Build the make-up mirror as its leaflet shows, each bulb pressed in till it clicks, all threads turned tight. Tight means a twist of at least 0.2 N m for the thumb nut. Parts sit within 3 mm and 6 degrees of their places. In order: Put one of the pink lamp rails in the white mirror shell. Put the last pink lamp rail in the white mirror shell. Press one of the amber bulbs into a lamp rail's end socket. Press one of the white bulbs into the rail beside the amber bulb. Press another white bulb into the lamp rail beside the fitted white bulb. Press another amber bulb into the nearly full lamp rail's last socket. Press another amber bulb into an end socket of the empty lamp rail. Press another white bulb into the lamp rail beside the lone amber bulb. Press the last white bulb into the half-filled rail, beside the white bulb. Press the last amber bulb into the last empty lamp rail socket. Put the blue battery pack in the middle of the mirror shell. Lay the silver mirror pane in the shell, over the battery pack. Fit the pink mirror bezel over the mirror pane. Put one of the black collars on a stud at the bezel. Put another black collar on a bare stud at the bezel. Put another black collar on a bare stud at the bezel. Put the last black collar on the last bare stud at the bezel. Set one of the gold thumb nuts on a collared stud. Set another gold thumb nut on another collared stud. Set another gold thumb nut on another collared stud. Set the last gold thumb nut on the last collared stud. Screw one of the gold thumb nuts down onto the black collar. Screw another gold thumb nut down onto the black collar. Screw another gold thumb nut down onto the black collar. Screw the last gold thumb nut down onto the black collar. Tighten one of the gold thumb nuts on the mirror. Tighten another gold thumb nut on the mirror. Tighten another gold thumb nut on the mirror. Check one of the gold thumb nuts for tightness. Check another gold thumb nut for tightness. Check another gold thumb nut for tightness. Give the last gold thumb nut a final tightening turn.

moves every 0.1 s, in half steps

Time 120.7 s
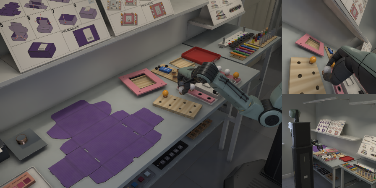C535 R547688532492596527475472593012t520534648i523576650m508554576r487551568e632690482

R597500523
R595500523
R580502518
R559502513t504527492r500501499
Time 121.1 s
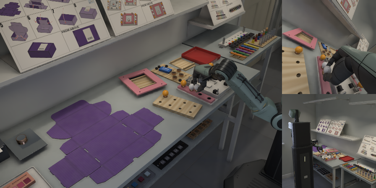C535 R566688537492596527475472593012t520534648i523576650m508554576r487551568e647695482

R533502508
hold
R502500500
R500500498500500498500
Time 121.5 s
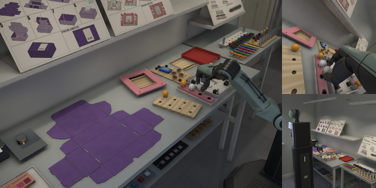C535 R568688537493596527475472593012t520534649i523576650m508554576r487552567e650695482

hold
R500500500
Rt505527491
hold
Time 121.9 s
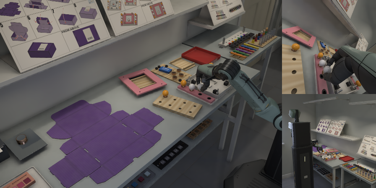C535 R568688537493596527475472593012t521534649i523576650m508554576r487552567e650695482

hold
R504512503
R507522503
R506526503
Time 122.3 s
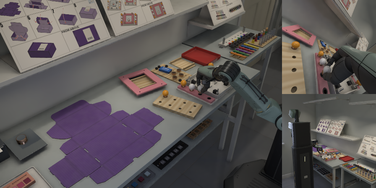C535 R569692538493596527475472593012t522534649i523576650m508554576r487552567e652696482

R502520502
R502512500
hold
hold
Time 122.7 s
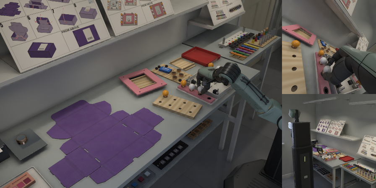C535 R569693538493596527475472593012t522534648i523576650m508554576r487552567e654696481

R500502502
R500496500
R500494500
hold
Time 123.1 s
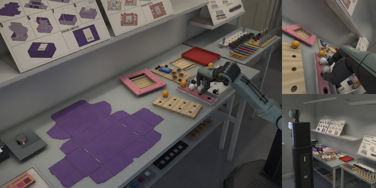C535 R569692538493596527475472593012t522534648i523576650m508554576r487552567e653696482

R500498500
hold
R500502500
R502508500
R504514501
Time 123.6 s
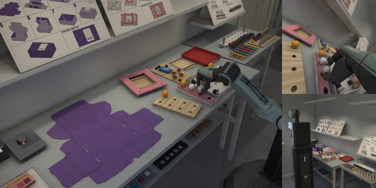C535 R570693538493596527475472593012t522534648i523576650m508554576r487552567e654696482

R502512500
R500504500
hold
hold
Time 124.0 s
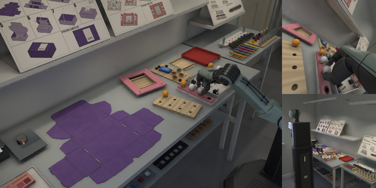C535 R570694538493596527475472593012t522534648i523576650m508554576r487552567e655696481

R500502500
R500506500
R500510500
R500512500500500498500
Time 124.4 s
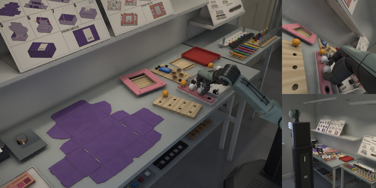C535 R570695538493596527475472593012t522534648i523576650m508554576r487552567e655696481

R502516500
R502520500
R500522500
R500524502
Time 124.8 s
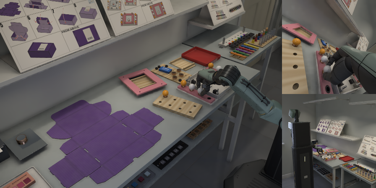C535 R570695538493596528475471593011t522535648i523577650m508554576r487552567e656696481

R502526502t500525491i502472489
R498502502500500500500
R502500502498500498500
hold
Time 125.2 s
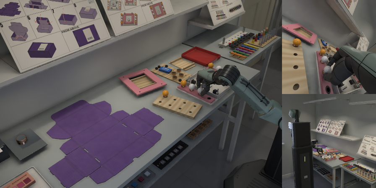C535 R569695538493596527475472593012t521534648i521576650m508554576r487552567e656697481

hold
hold
hold
R500500500500500500500
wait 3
Rt502524493i504476492
R502502500t501511497i502489497
R504502503t500499500i499500500
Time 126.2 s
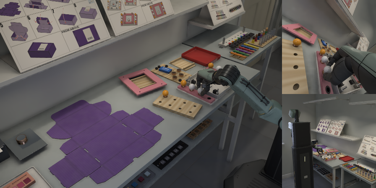C535 R569695538493596527474472592012t521534648i521577650m508554576r487552567e656696481

R506502503500502498500i500501500
hold
R502502500t499500500
Rt500499500i500501500
Rt499495500i499506500m500500502r500499502
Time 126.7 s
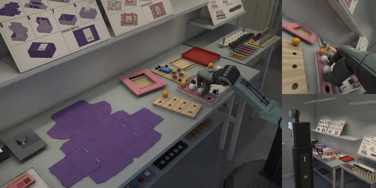C535 R570695538494596528475472593016t521531648i521579650m508554576r487552567e656696481

Rt499492500i499509499m500501505r500498506
Rt499495500m500500507r500497508
Ri499503500m500500507r500498508
Rt500498501i500500501m500499506r500499506
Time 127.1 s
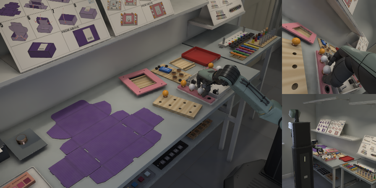C535 R570695538494596528475472593025t520526648i519587649m508554583r487548575e656696481

Rt499498501m500498505r500500504
Ri500499500m500499504
hold
hold
Rt499497500
